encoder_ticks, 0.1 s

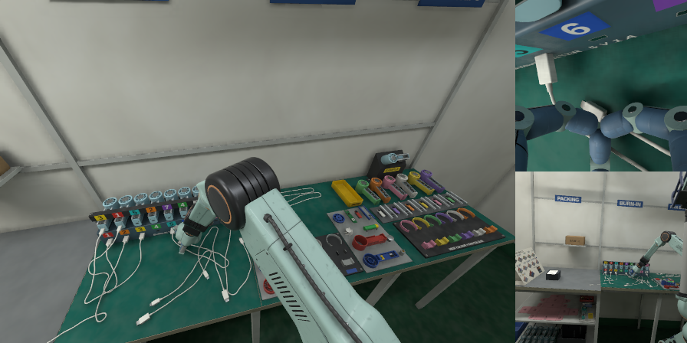R joints -14 47 90 55 10 109, 622 206 20, 43 28 -86, -73 -45 -52, 4, tips 0 -12 129, 8 4 127, -8 4 127. Torso joints 266. Base. Camera 51 170 731, 71 -38 -59, -47 -88 0
1890,2577,3074,2675,2161,3284,4,0,-12,129,8,4,127,-8,4,127,266,0,0,2048

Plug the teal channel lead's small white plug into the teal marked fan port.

1888,2601,3057,2704,2154,3258,20,0,-18,132,16,9,133,-16,9,133,266,0,0,2048
